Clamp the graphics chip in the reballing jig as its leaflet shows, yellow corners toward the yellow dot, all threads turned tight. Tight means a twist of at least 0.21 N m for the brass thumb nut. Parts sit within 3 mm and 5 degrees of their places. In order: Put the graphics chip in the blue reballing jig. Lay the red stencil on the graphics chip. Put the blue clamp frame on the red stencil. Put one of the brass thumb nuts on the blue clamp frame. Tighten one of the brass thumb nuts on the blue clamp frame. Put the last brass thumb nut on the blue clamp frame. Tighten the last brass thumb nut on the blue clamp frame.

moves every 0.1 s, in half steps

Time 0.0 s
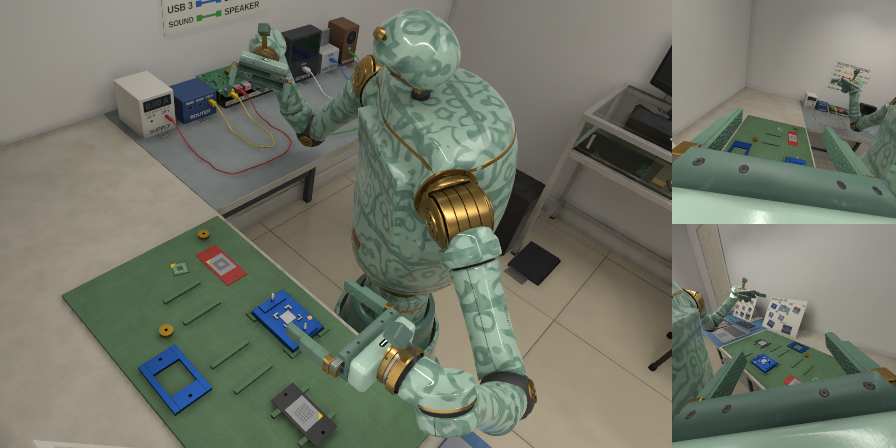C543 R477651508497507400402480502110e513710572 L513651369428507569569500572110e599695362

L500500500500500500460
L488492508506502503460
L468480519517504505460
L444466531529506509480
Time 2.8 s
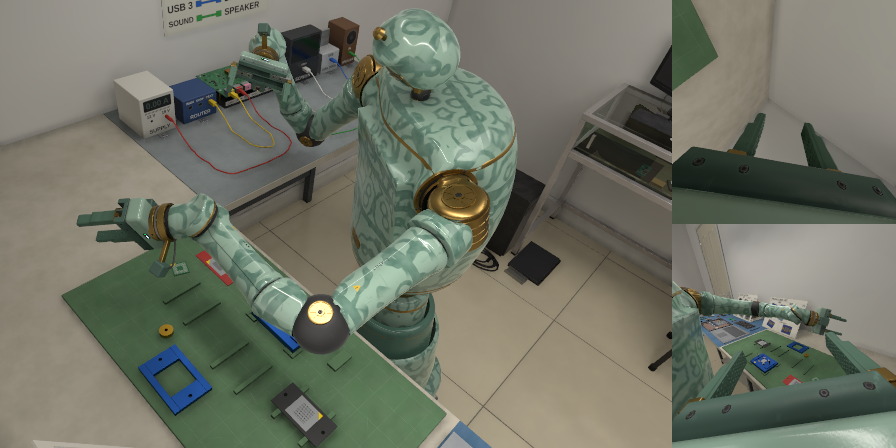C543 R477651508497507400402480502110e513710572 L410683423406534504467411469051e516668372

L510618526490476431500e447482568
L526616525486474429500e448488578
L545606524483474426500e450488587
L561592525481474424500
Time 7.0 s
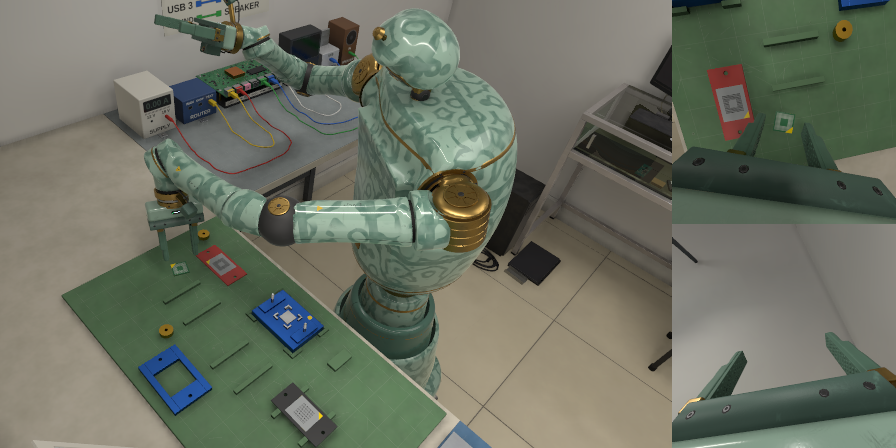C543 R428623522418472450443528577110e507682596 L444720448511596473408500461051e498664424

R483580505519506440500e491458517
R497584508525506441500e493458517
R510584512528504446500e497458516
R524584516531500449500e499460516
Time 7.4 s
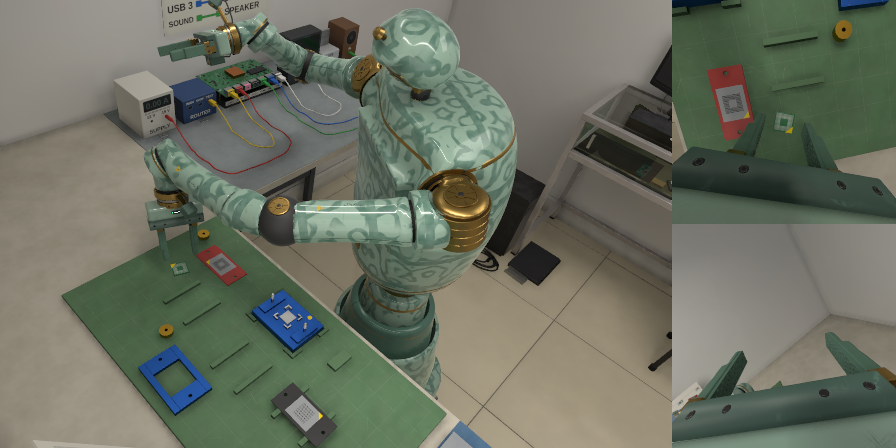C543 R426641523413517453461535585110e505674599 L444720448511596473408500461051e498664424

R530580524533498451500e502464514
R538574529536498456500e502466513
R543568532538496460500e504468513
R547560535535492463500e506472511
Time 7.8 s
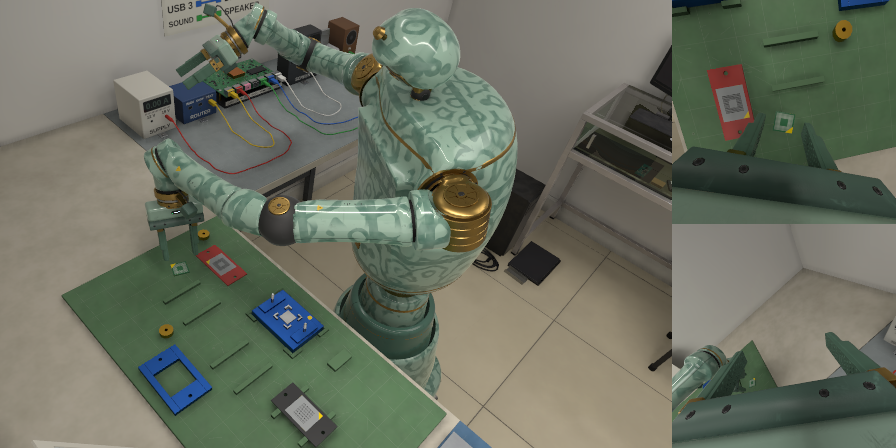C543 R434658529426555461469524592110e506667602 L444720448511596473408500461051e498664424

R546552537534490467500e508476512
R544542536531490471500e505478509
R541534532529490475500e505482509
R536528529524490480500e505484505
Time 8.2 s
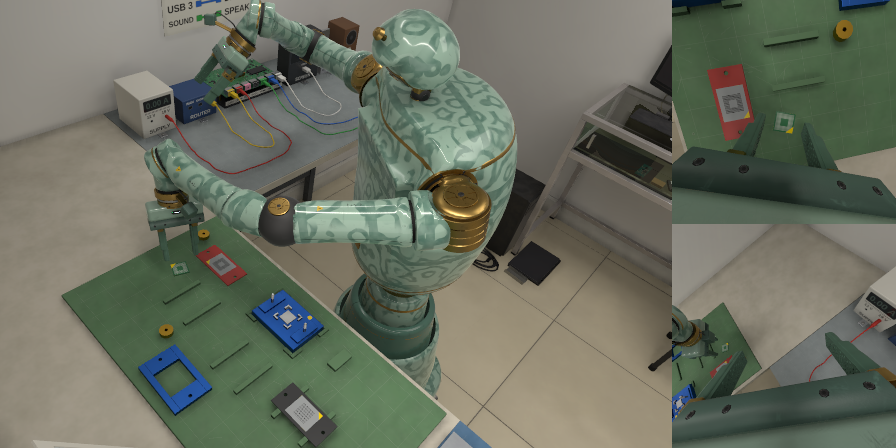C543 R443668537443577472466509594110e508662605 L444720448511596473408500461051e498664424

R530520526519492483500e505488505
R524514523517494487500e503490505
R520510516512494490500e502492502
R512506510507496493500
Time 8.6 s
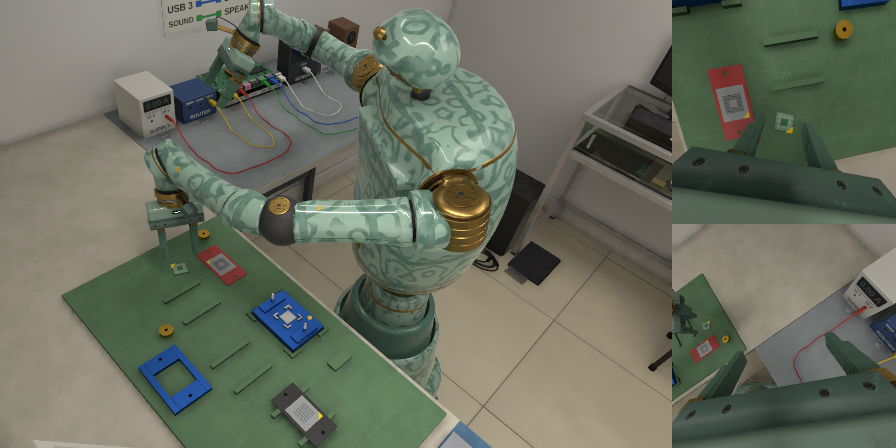C543 R449671541452585479461501592110e509660606 L444720448511596473408500461051e498664424

R507502505
hold
hold
hold
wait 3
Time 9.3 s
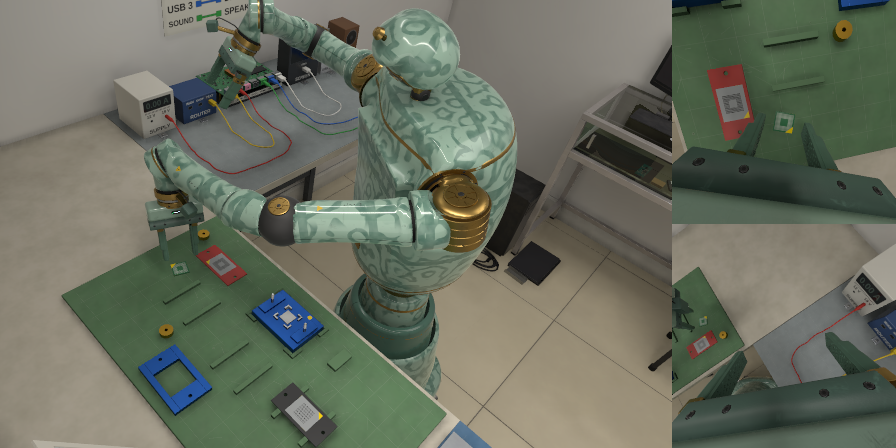C543 R450672542454586480461500592110e510659606 L444720448511596473408500461051e498664424

L498520498500496500500
L497540493500492500500
R500500500 L499542496
L498534498500498502500
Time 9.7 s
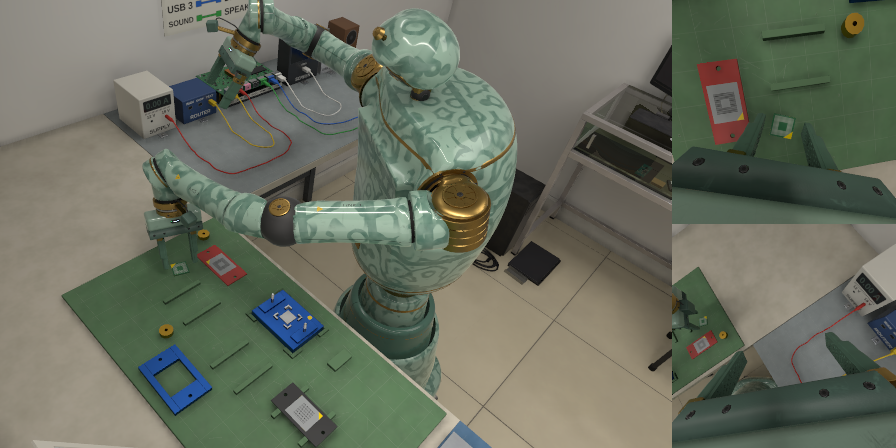C543 R450672542454586480461500592110e510659606 L443727447513596474410500457051e499667427

L500528498
L500520500
L500512500
hold
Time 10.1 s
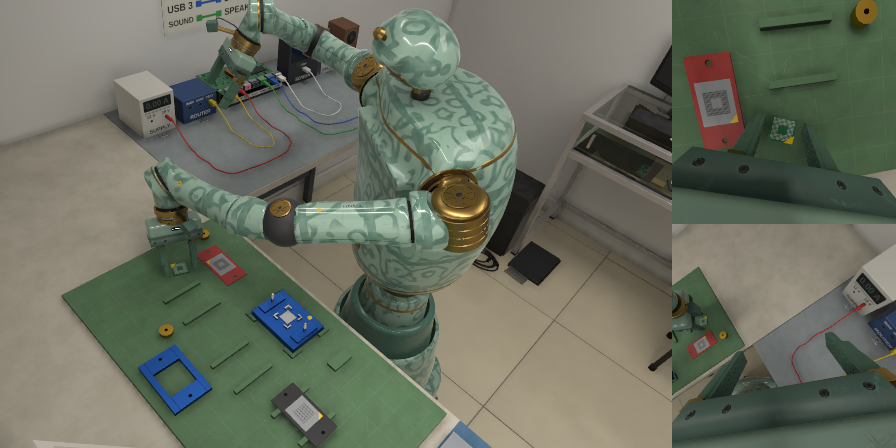C543 R450672542454586480461500592110e510659606 L443731447512596473410499457051e499669428

hold
hold
L502502500500498500460
L502502500500498500460
L500502500500500500460
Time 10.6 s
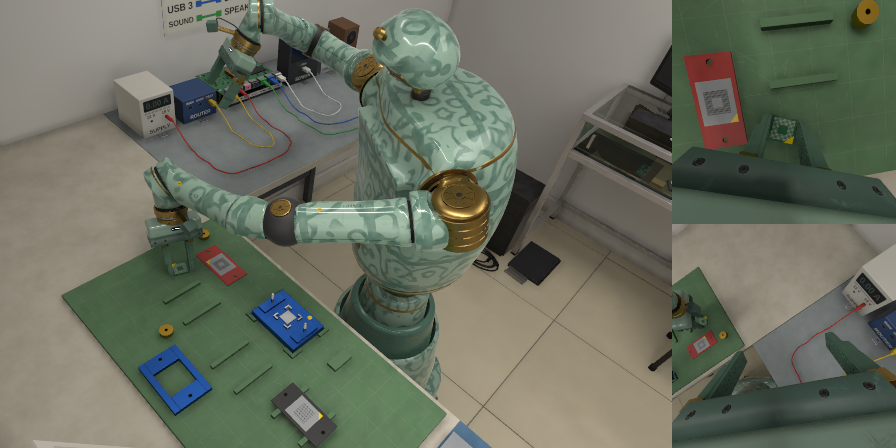C543 R450672542454586480461500592110e510660606 L443731447512596474410500457034e499669429

L500502498500500500490
L502502498500500500490
L502502498500500500490
hold
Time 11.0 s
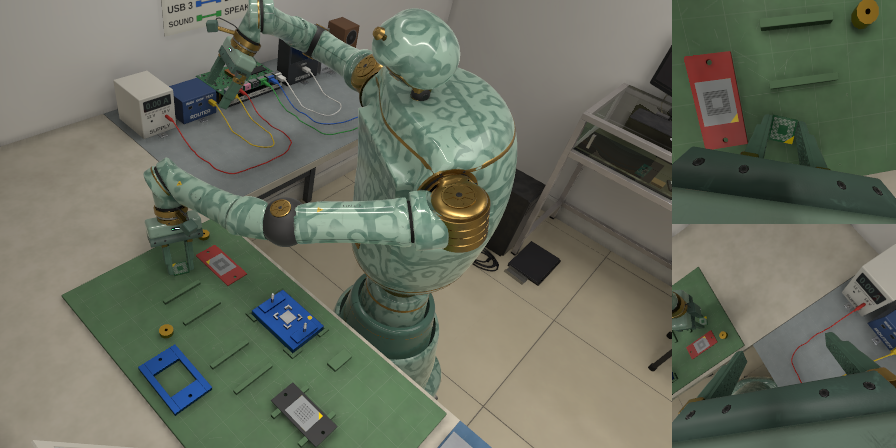C543 R450672542454586480461500592110e510660606 L443731447512596474410500457034e499669428

hold
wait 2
R502492500 L500496498e502492502
R502478500e500484498 L500480498e506476509
R504462501e501472496 L502462500500500502500e511458518
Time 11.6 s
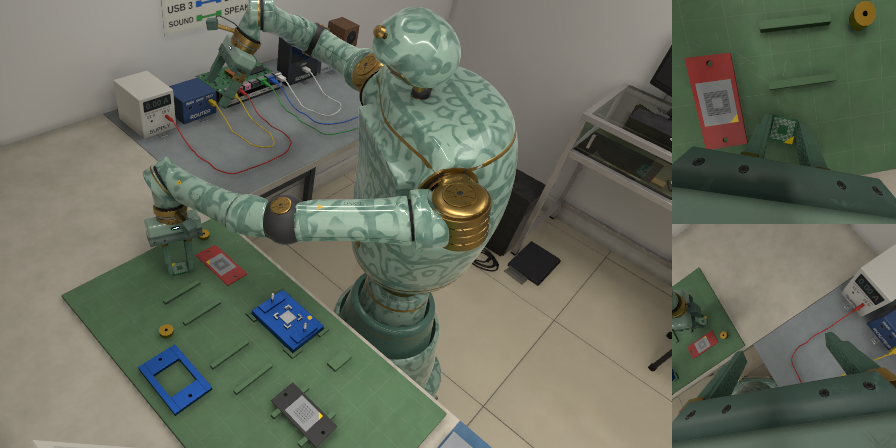C543 R450670542454586480461500592110e510658606 L443730447512596474410500457034e500666429

R504456499e501464494 L504456503e515448529
R502462498e501466494 L504462501e517450540
R498478500e499478496 L500478500e513466539
Le504486523
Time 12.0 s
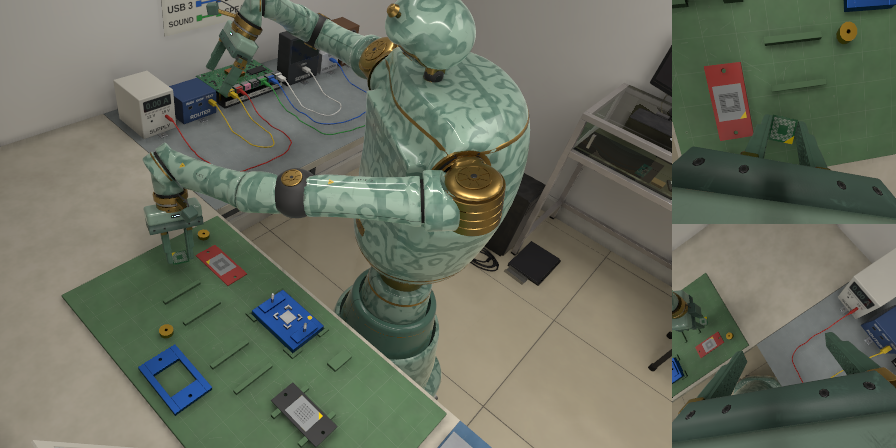C543 R450662542454586480461500592110e510651605 L443722447512596474410499457034e503656437

hold
L498498500500500500500
hold
hold
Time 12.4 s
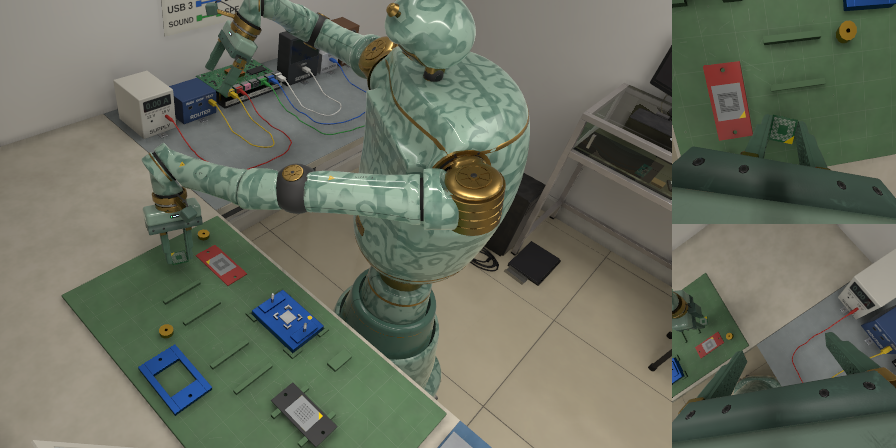C543 R450662542454586480461500592110e510651605 L443722447512596474410499457034e504656438

L502474498500502500500
L505454495500508500500
R500498498 L517460487500524500500
L531476483500538498500
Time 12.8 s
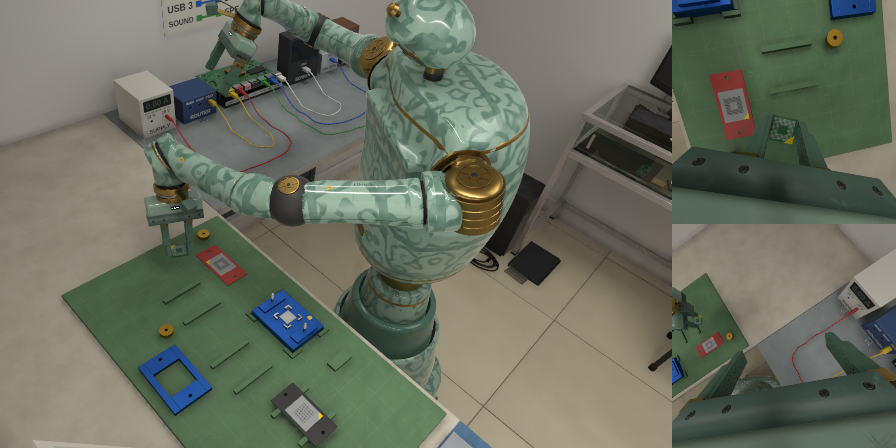C543 R450662542454586480461500592110e510651605 L444715446509596472406498465034e502656426

L536482480500546498500
L539482476500552498500
L552484471500570498500
L565486463498590498500
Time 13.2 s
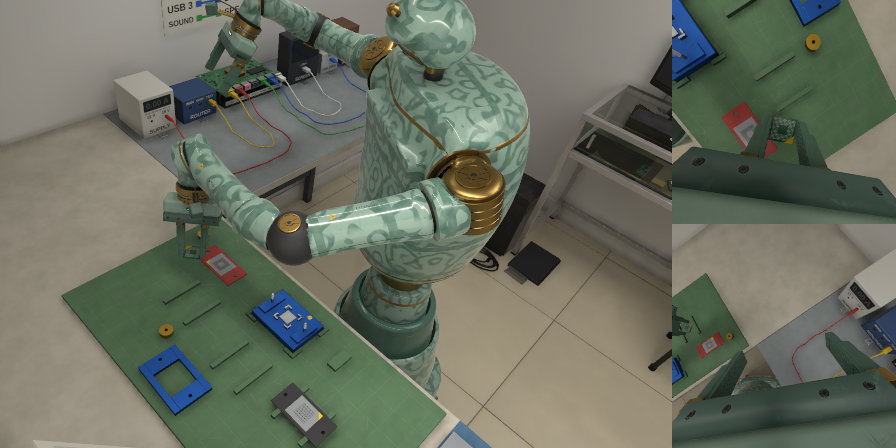C543 R449662542454586480461500592110e510651605 L453712441496596471400498507034e504659405

L574490460498600498500
L576492463498602498500
L576496463498602498500
L575500464498600498500e578550414
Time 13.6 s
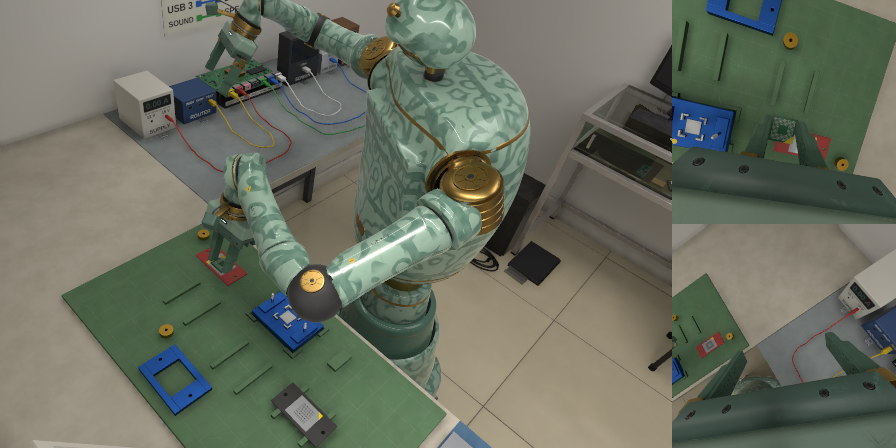C543 R450662542454586480461500592110e510651605 L469710433477595480432499574034e516666382

L577504465498600498500e589552420
L577508465498602500500
L579510465500604500500
L581514468500602500500
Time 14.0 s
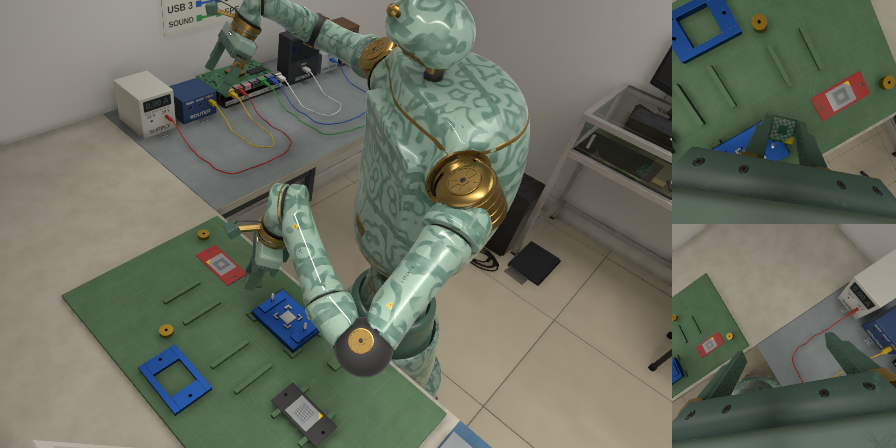C543 R450662542454586480461500592110e510651605 L485711426470595501503500600034e537675365

L579516469500596500500
L572516470500588500500
L557512477500570500500
L539508487500546500500
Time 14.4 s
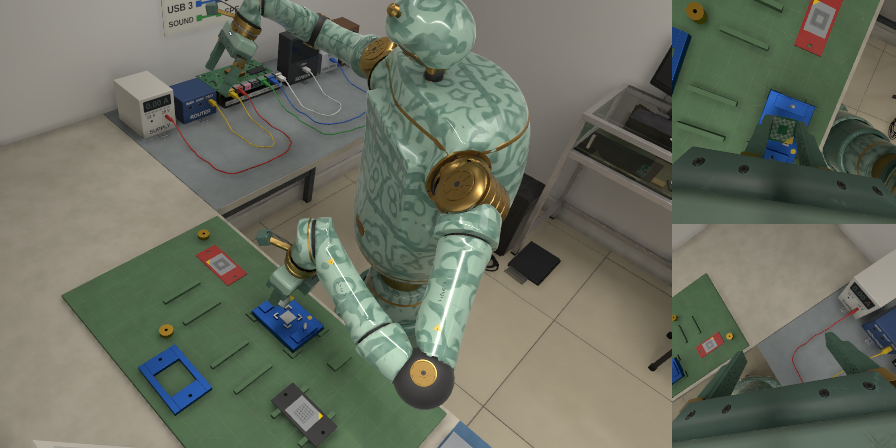C543 R450662542454586480461500592110e510651605 L500714420476595518562501578034e557673354

L519504493500524500500e524498492
L507502497
hold
hold
hold
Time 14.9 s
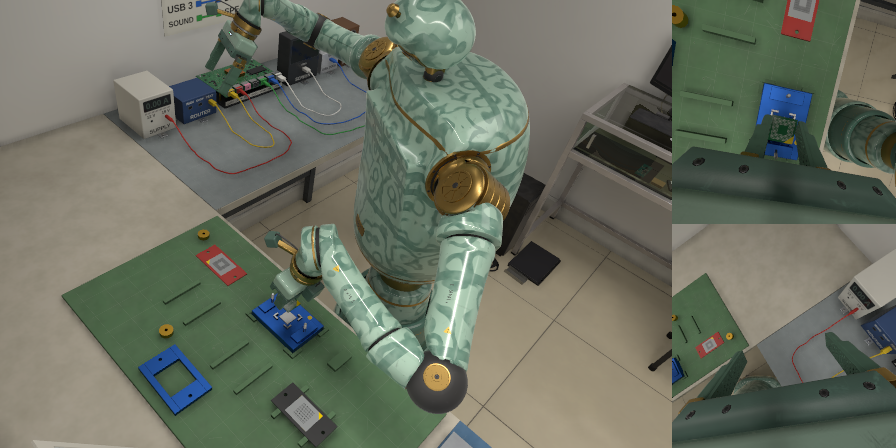C543 R450662542454586480461500592110e510651605 L503715419478595521570501572034e560673353

hold
hold
L502522498498498498500
L504542499498496498500
L504546501500496498500
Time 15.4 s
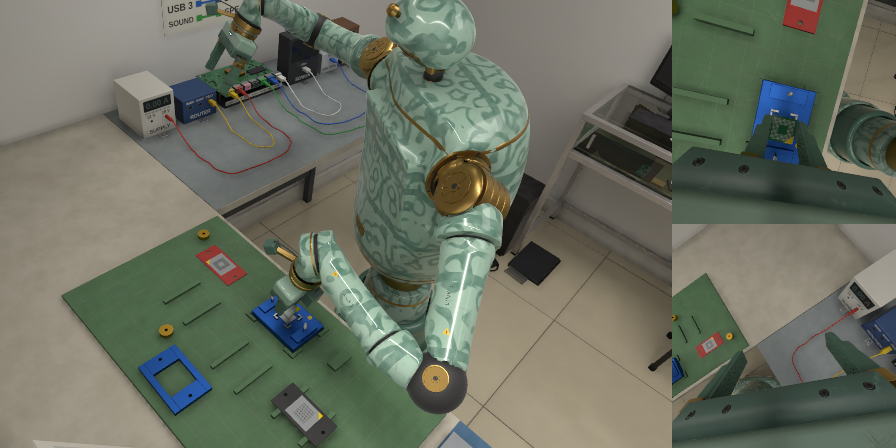C543 R450662542454586480461500592110e510651605 L503721419479596520569500573034e561675354

L502538500
L502522500
hold
hold
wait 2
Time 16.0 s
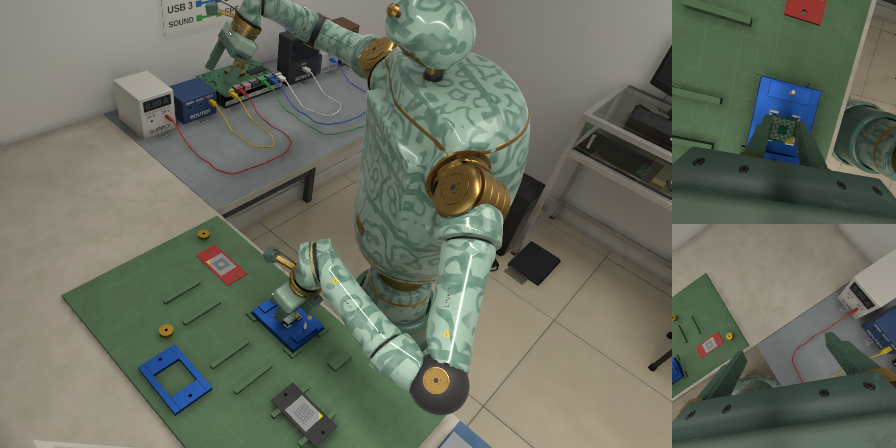C543 R450662542454586480461500592110e510651605 L503725419479596520568500573034e563677355

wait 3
L500504500
L498508500498500502500
L500508500
L500506500
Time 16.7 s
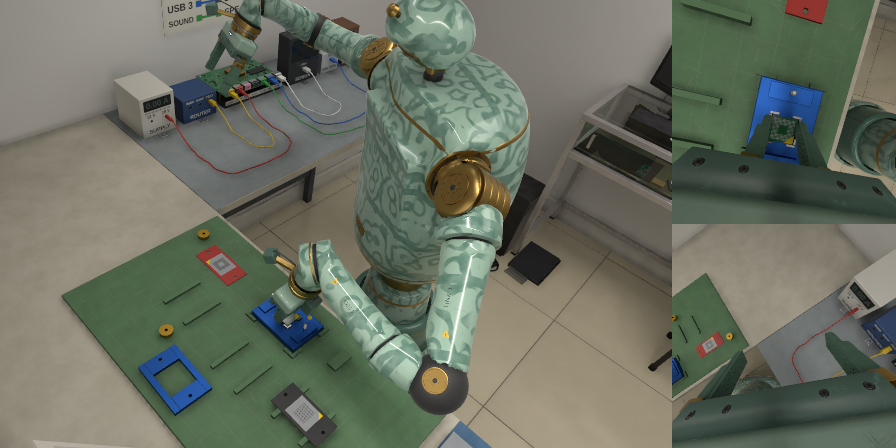C543 R450662542454586480461500592110e510651605 L503727419478596519568501573034e563678355

hold
hold
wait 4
L500502500500500500513
hold
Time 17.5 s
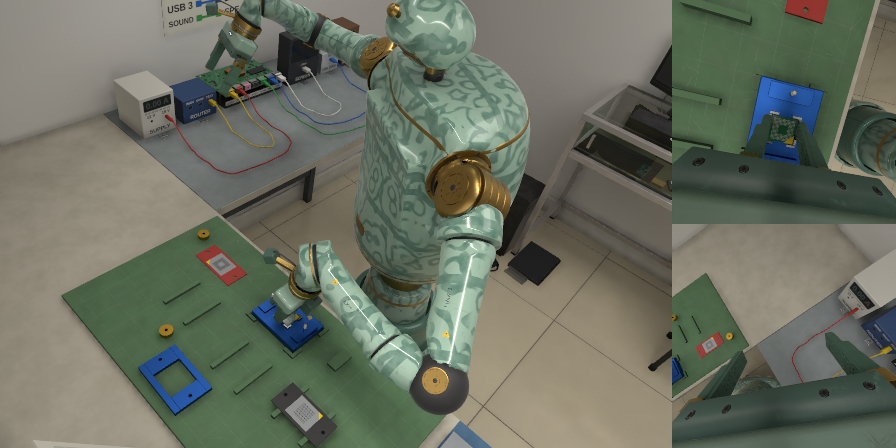C543 R450662542454586480461500592110e510651605 L503727419478596519568501573047e563678355

hold
hold
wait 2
L502478500500500500525
L500454502
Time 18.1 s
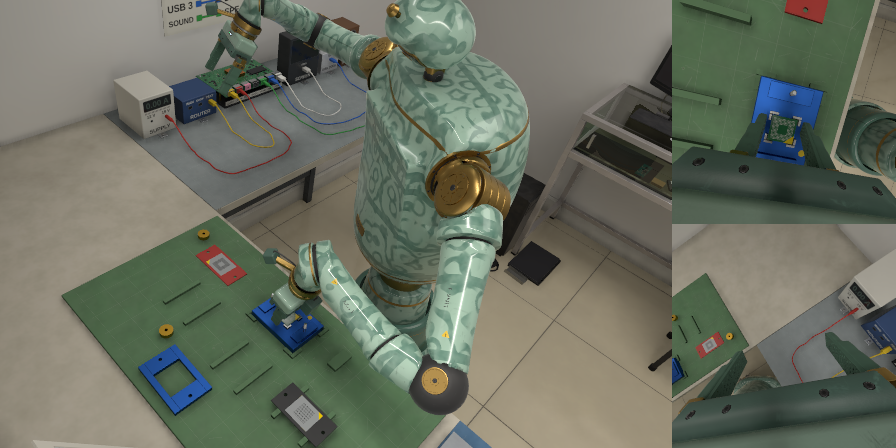C543 R450662542454586480461500592110e510651605 L503725419478596519568501573062e563677355

L483438513502500500500
L466434531504500503500
L447452550505502505500
L432474565505502507500
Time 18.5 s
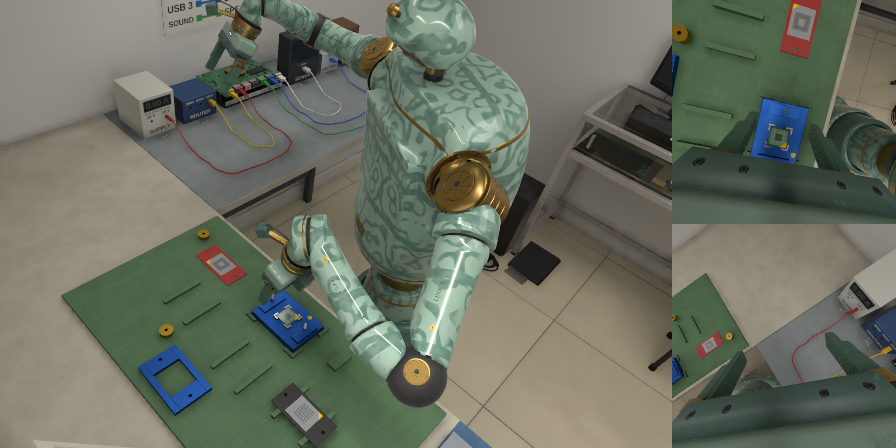C543 R450662542454586480461500592110e510651605 L496713425476595521569501573072e551675357

L427486570507502507500e423530559
L424490572509502508500e432530563
L424498572509502508500
L424504572506500509500
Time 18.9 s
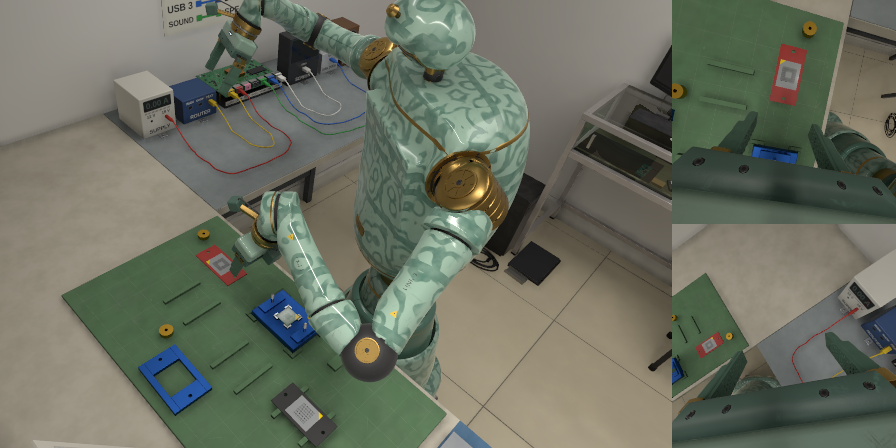C543 R450662542454586480461500592110e510651605 L479711441473592527570500572072e536681371

L427510570506500509500
L431518567509502508500
L449536550507502507500
L469552529
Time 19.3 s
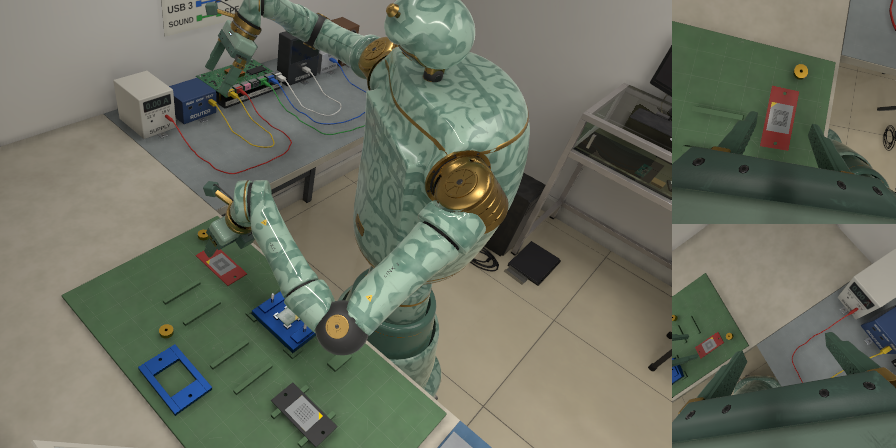C543 R449662542454586480461500592110e510651605 L465716454469590531571500571072e527686384

L488550512
L498538502e518526511
L500522498e515518505
L502508498
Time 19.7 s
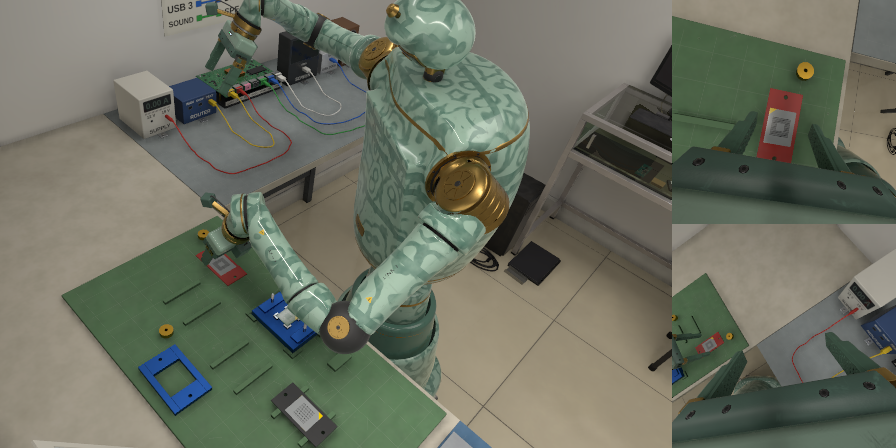C543 R450662542454586480461500592110e510652605 L463724456468589532571500571072e529690388

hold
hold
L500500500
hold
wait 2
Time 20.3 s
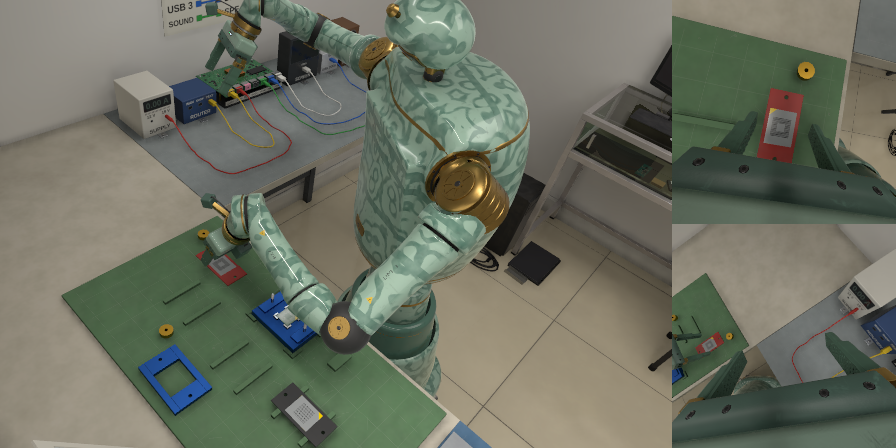C543 R450662542454586480461500592110e510652605 L463725456468589532571500571072e530691387

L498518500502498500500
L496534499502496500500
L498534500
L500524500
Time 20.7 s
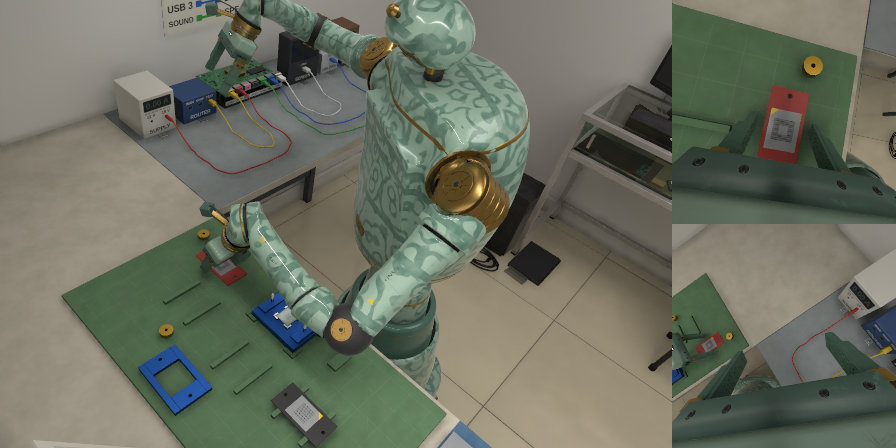C543 R450662542454586480461500592110e510652605 L463731456467589532569500572072e531693388

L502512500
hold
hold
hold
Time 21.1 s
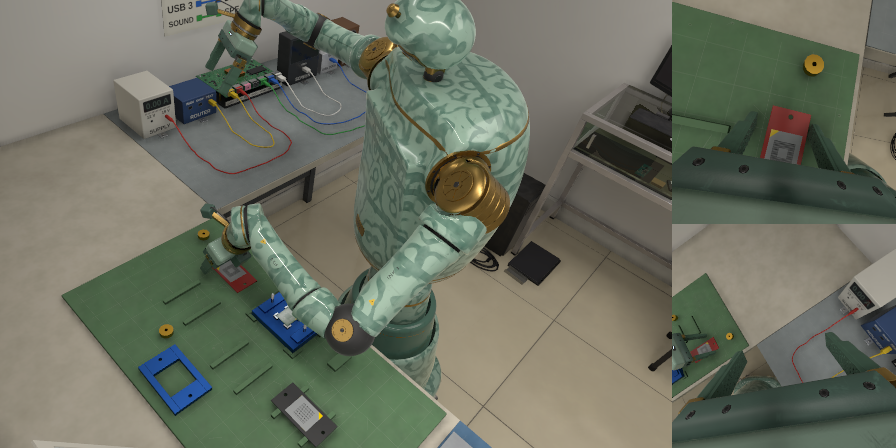C543 R450662542454586480461500592110e510651605 L463731456466589532569500572072e532693388

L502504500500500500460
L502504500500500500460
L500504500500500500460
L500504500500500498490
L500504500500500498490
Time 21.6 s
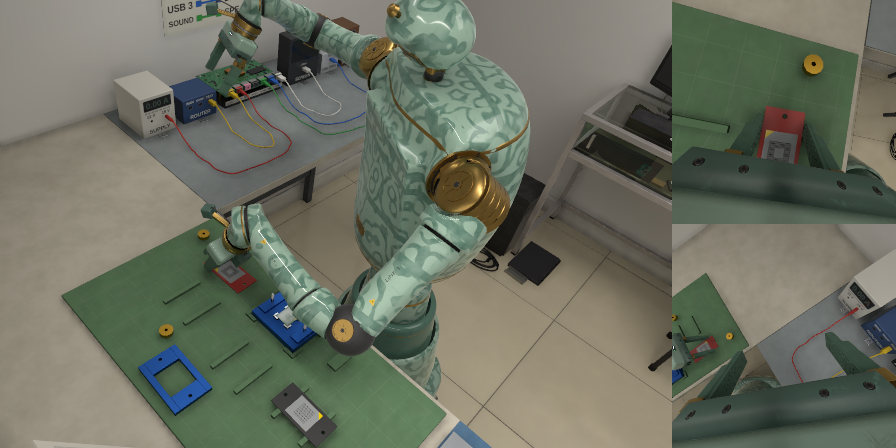C543 R450662542454586480461500592110e510652605 L463731456466589532569500572055e532693388

L500504500500500500490
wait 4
L500480498
L500452498500498498500
L503424494500488500500
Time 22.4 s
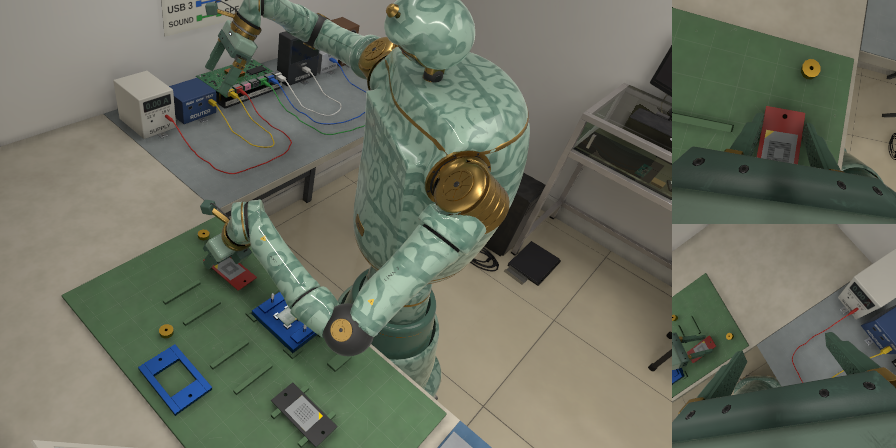C543 R449662542454586480461500592110e510652605 L463727456466589532569500573055e531691387

L508414487500476500500
L516436476500454500500e492484488
L524466468500432498500e503500496
L529484462498424500500e504506501
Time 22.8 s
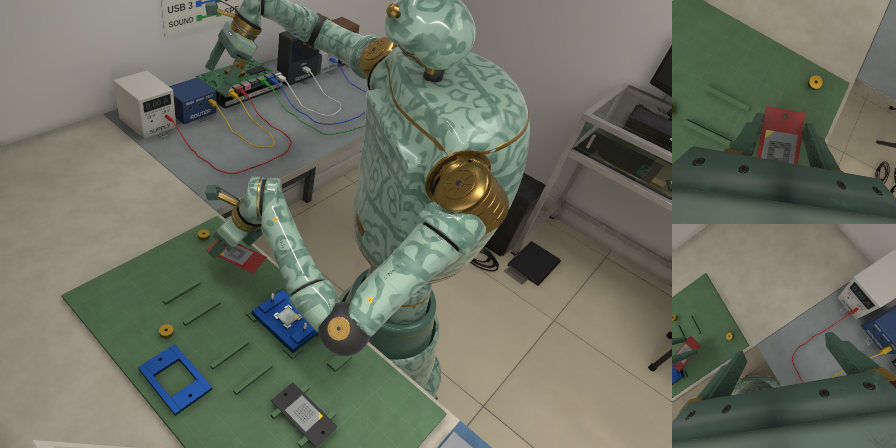C543 R450662542454586480461500592110e510652605 L466713451458588520541499591055e529688385

L532492459498422500500e501506506
L532496459498420500500e498506514
L534496459498420500500
L533498461500422500500e482488511
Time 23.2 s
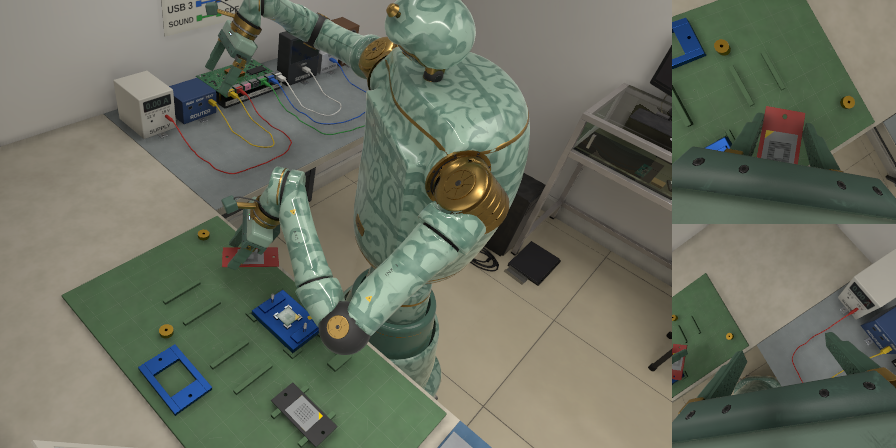C543 R450662542454586480461500592110e510651605 L473712442454588492484500599055e529689387

L535500465500422500500e453442488
L537500464498422498500e430386473
L539502460499420496500e425356477
L542504457499420496500e436360493
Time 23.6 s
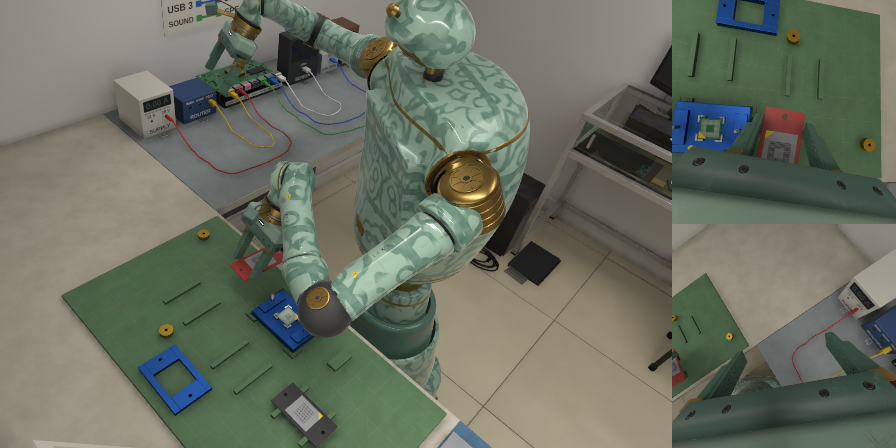C543 R450662542454586480461500592110e510651605 L481712435465588468432499573055e517669383

L542504459498420498500
L541504461498418498500
L543504465498420498500
L545506465500420498500
